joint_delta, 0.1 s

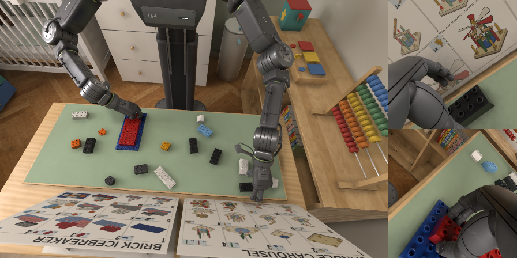R joints 21 52 -50 107 82 -59 -59, 355 -146 33, -1 1 -100, -3 100 1, 26, tips 12 20 104, 19 59 105, 5 58 105, -8 35 47, -18 35 43. L joints 50 40 -59 60 44 -44 30, 639 350 50, 0 -1 -100, -99 -11 0, 77, tips 13 5 104, 19 -84 105, 5 -84 105, -8 -34 55, -18 -33 50. Torso joints 741. Base. Camera 803 132 700, -51 0 -86, -5 100 3

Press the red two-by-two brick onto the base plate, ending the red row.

R498500499498499501498485t502515495i499492498m500492497r500501500l500500500 L501499500499501499499491t500493500i501507500m500507500r500500500l500500500 B500500500
